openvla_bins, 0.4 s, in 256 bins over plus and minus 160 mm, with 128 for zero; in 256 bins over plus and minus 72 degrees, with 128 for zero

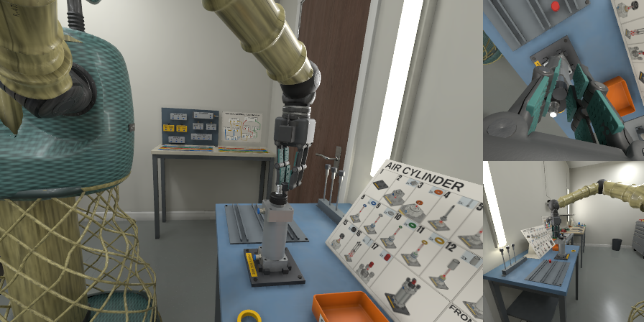R 117 43 541, -6 98 21, 79 17 -58, 20. Base. Camera 376, 6 -97 -22

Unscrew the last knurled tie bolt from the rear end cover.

118 127 130 132 49 110 27 128 128 128
